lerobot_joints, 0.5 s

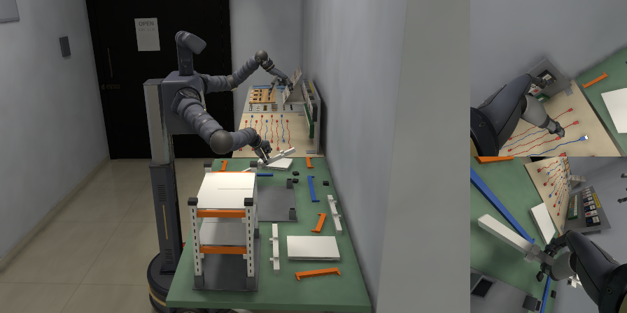R joints 62 57 -92 127 41 -35 -9, 432 -96 117, 46 2 -89, 6 100 5, 15, tips 16 31 124, 24 61 125, 6 61 125, -10 43 56, -22 42 51. L joints 67 60 -37 113 65 -97 39, 526 310 377, 0 0 -100, -100 0 0, 96, tips 15 12 123, 23 -106 124, 6 -106 125, -10 -40 66, -21 -39 60. Torso joints 771. Base. Camera 376 -2063 903, -5 93 -36, 100 4 -4
{"right_j1.pos": 62.4, "right_j2.pos": 56.7, "right_j3.pos": -92.4, "right_j4.pos": 126.9, "right_j5.pos": 41.0, "right_j6.pos": -35.0, "right_j7.pos": -9.4, "right_grip.pos": 16, "right_thumb_x.pos": 15.7, "right_thumb_y.pos": 31.1, "right_thumb_z.pos": 123.7, "right_index_x.pos": 23.7, "right_index_y.pos": 61.3, "right_index_z.pos": 125.3, "right_middle_x.pos": 6.0, "right_middle_y.pos": 61.2, "right_middle_z.pos": 125.1, "right_ring_x.pos": -10.1, "right_ring_y.pos": 43.2, "right_ring_z.pos": 55.8, "right_little_x.pos": -21.9, "right_little_y.pos": 41.6, "right_little_z.pos": 50.8, "left_j1.pos": 66.5, "left_j2.pos": 59.6, "left_j3.pos": -36.6, "left_j4.pos": 113.5, "left_j5.pos": 64.7, "left_j6.pos": -97.4, "left_j7.pos": 38.7, "left_grip.pos": 100, "left_thumb_x.pos": 15.2, "left_thumb_y.pos": 12.3, "left_thumb_z.pos": 123.0, "left_index_x.pos": 23.2, "left_index_y.pos": -105.6, "left_index_z.pos": 124.3, "left_middle_x.pos": 6.0, "left_middle_y.pos": -106.2, "left_middle_z.pos": 125.3, "left_ring_x.pos": -9.7, "left_ring_y.pos": -40.4, "left_ring_z.pos": 66.0, "left_little_x.pos": -21.2, "left_little_y.pos": -39.0, "left_little_z.pos": 59.7, "t1.pos": 770.9, "forward.pos": 0.0, "left.pos": 0.0, "turn_left.pos": 0.0}

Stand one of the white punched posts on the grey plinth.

{"right_j1.pos": 51.0, "right_j2.pos": 61.2, "right_j3.pos": -81.2, "right_j4.pos": 132.3, "right_j5.pos": 10.1, "right_j6.pos": -35.8, "right_j7.pos": 0.9, "right_grip.pos": 0, "right_thumb_x.pos": 17.3, "right_thumb_y.pos": 47.1, "right_thumb_z.pos": 118.7, "right_index_x.pos": 22.5, "right_index_y.pos": 53.8, "right_index_z.pos": 123.0, "right_middle_x.pos": 6.3, "right_middle_y.pos": 53.8, "right_middle_z.pos": 122.0, "right_ring_x.pos": -10.2, "right_ring_y.pos": 43.4, "right_ring_z.pos": 55.7, "right_little_x.pos": -21.2, "right_little_y.pos": 40.7, "right_little_z.pos": 51.5, "left_j1.pos": 66.5, "left_j2.pos": 59.7, "left_j3.pos": -36.6, "left_j4.pos": 113.5, "left_j5.pos": 64.7, "left_j6.pos": -97.4, "left_j7.pos": 38.7, "left_grip.pos": 100, "left_thumb_x.pos": 15.1, "left_thumb_y.pos": 12.0, "left_thumb_z.pos": 123.1, "left_index_x.pos": 23.1, "left_index_y.pos": -105.7, "left_index_z.pos": 124.2, "left_middle_x.pos": 6.0, "left_middle_y.pos": -106.2, "left_middle_z.pos": 125.3, "left_ring_x.pos": -9.7, "left_ring_y.pos": -40.6, "left_ring_z.pos": 66.0, "left_little_x.pos": -20.7, "left_little_y.pos": -38.9, "left_little_z.pos": 59.2, "t1.pos": 771.0, "forward.pos": 0.0, "left.pos": 0.0, "turn_left.pos": 0.0}
